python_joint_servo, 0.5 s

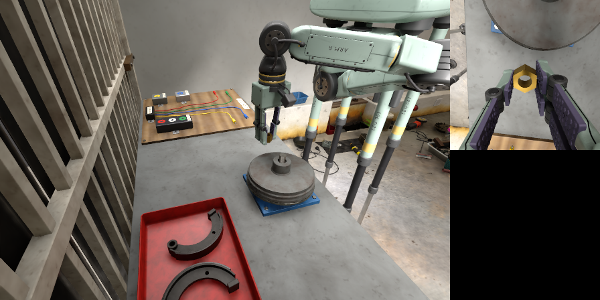R joints -74 112 71 114 62 97 -127, 622 79 98, 0 -1 -100, 99 -14 0, 26. Torso joints 578. Base. Camera 1025 495 427, -44 -70 -55, -83 55 -3
arm.servo_j([-1.296, 1.955, 1.241, 1.982, 1.082, 1.692, -2.213])
arm.gripper.move(0.026)
torso.move(0.578)
base.move(0.000, 0.000, 0.000)

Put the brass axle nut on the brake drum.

arm.servo_j([-1.332, 2.015, 1.259, 1.802, 1.057, 1.740, -2.365])
arm.gripper.move(0.000)
